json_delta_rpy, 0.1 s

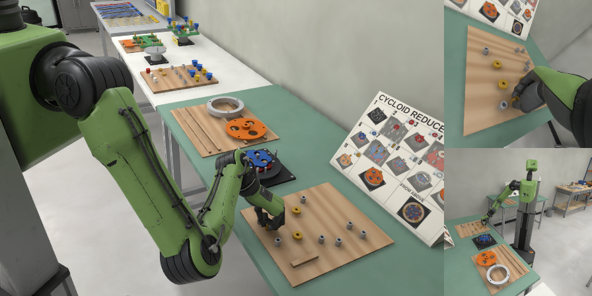R 346 -423 873, 0 -1 -100, 24 -97 0, 4, tips 15 38 124, 24 58 126, 7 56 125, -10 40 61. Base. Camera -292 -606 1570, 73 38 -56, 47 -88 2

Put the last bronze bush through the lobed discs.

{"arm": {"position": {"x": 1.0, "y": 0.6, "z": 10.0}, "rotation": {"roll": -0.7, "pitch": -0.2, "yaw": 0.3}, "grip": 0.00}}
